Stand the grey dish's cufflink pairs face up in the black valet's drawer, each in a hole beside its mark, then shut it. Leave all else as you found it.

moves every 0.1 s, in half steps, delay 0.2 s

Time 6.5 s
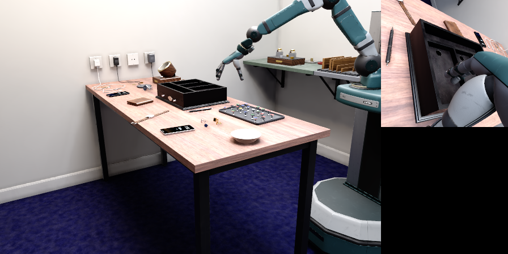C518 R543569658500600500403500524096t515488623i521606624m504606625e651481635

hold
B500500502
B500500507
B500500514
B500500521
R500500498 B500500527
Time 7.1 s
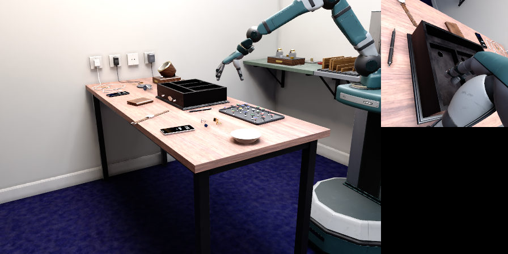C518 R543569656500600500403500523096t515488623i521606624m504606625e651481634

B500500534
B500500540
B500500546
B500500552
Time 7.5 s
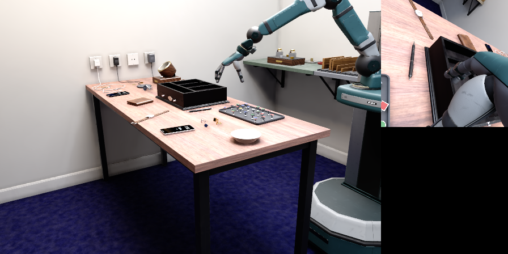C518 R541569641500600500401500514096t515488623i521606624m504606625e650481630

R500500498 B500500557
B500500562
B500500566
B500500570
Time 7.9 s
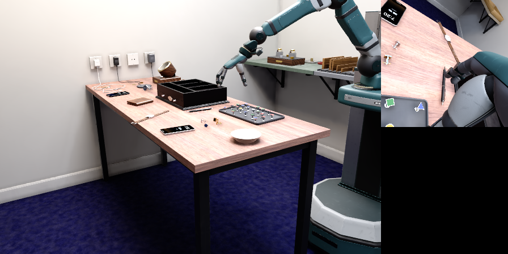C518 R541569614500600500400500498096t515488623i521606624m504606625e651481621

B500500574
B500500578
R502500498 B500500581
B500500582
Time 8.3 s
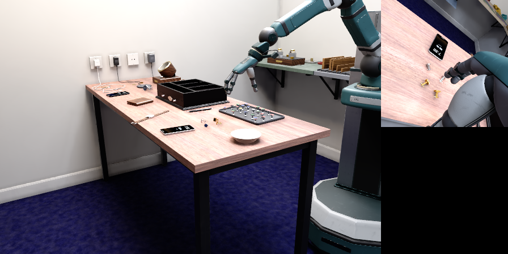C518 R549569578500600500403500477096t515488623i521606624m504606625e654481609

B500500584
B500500585
B500500586
B500500586
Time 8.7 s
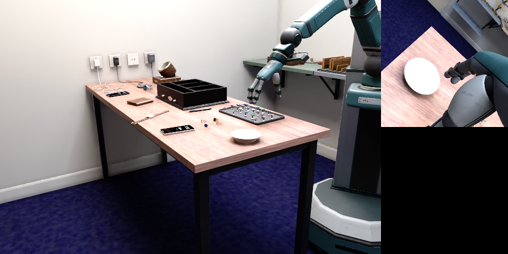C518 R566569540500600500412500453096t515488623i521606624m504606625e660481596

B500500585
B500500584
B500500582
B500500580
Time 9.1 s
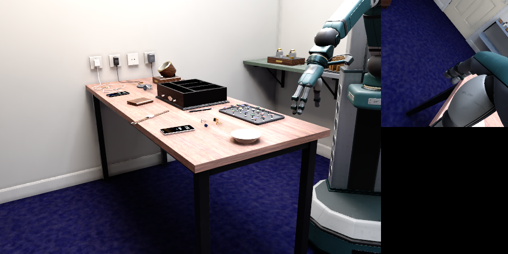C518 R594569506500600500426500432096t515488623i521606624m504606625e670481584

B500500577
B500500574
B500500571
R500498500 B500500566
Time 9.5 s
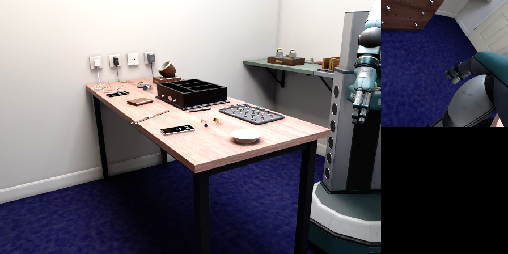C518 R626569483500600500444500417096t515488623i521606624m504606625e682481576

B500500561
B500500556
R500500500 B500500551
B500500546
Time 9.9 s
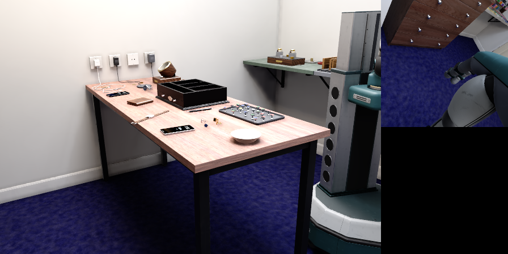C518 R655569469500600500461500408096t515488623i521606624m504606625e693480572

B500500540
R500500500 B500500533
B500500526
R498500500 B500500520
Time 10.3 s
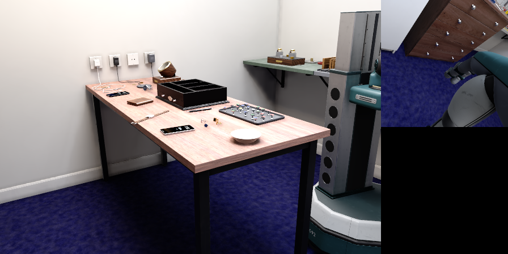C518 R677569463500600500474500403096t515488623i521606624m504606625e702480570

B500500513
R498500500 B500500506
hold
hold
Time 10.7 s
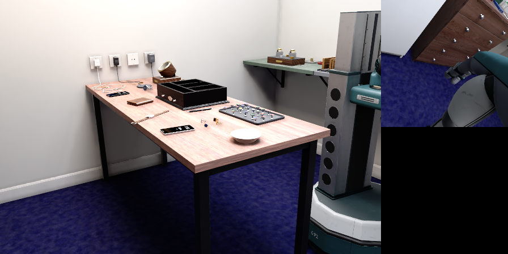C518 R685569462500600500479500402096t515488623i521606624m504606625e705480570

hold
B501500499
B505500497
B510500493
B515500489
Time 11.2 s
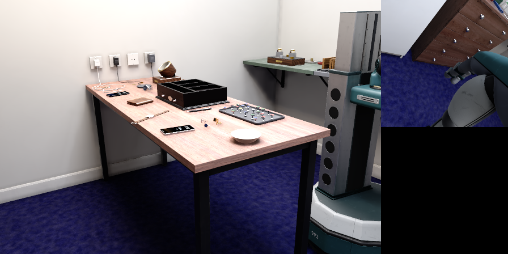C518 R685569462500600500479500402096t515488623i521606624m504606625e705481570

B519500485
B523500482
B528499479
R498500500 B532499476
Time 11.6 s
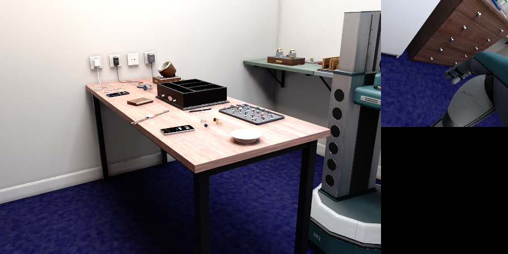C518 R682569456500600500476500403096t515488623i521606624m504606625e706480565

B536499474
B540499472
B545499468
B548498465
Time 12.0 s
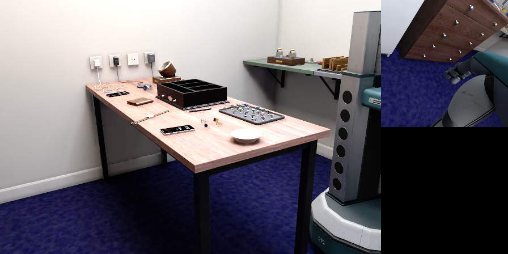C518 R674569446500600500468500405096t515488623i521606624m504606625e706480553

B552498462
B555498461
B558498460
B560498456
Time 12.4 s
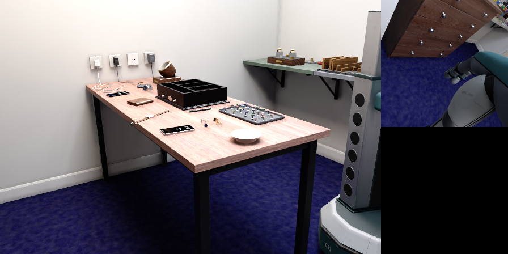C518 R662569430500600500458500409096t515488623i521606624m504606625e705480534

B563497454
R498500500 B566497451
B569497451
B570497450
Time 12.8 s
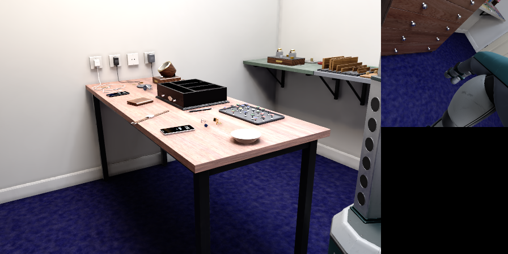C518 R644569414500600500446500416096t515488623i521606624m504606625e701480511

B572496448
B573496446
B574496447
B575496447
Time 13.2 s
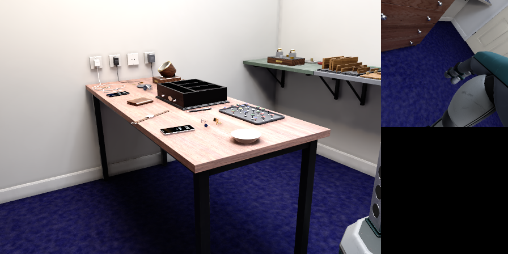C518 R620569398500600500434500425096t515488623i521606624m504606625e692480485

B576496446
B576496446
B576496445
B576496445
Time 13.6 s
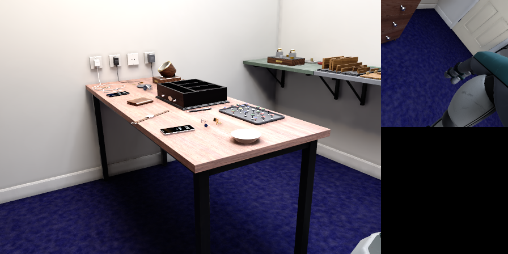C518 R594569384500600500422500437096t515488623i521606624m504606625e679480459

B575496446
B575496447
B573496448
B572496449
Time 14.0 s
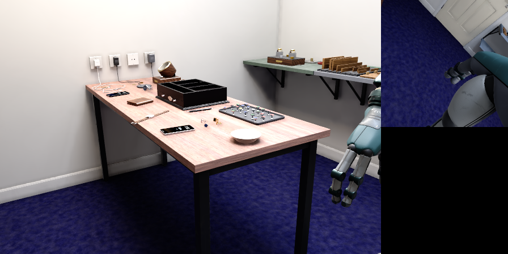C518 R564569376500600501413500451096t515488623i521606624m504606625e661480435

B570496450
B568496452
B566496453
B564496455
